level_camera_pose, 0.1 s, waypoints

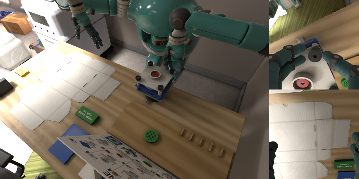R -263 449 709, 0 100 0, 83 0 -56, 126, tips 0 -75 146, 12 74 147, -12 74 147. L 137 514 541, 0 100 0, 48 0 -88, 29, tips 0 24 145, 12 -23 147, -12 -23 147. Base. Camera 1406, -5 77 64, 100 7 0
R434612427500600500583500444126t500500500i500500500m500500500 L534629385500600500548500412029t500500500i500500500m500500500 B500500500

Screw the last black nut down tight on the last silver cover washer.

L534629385500600500569500428031t500499500 B499500500
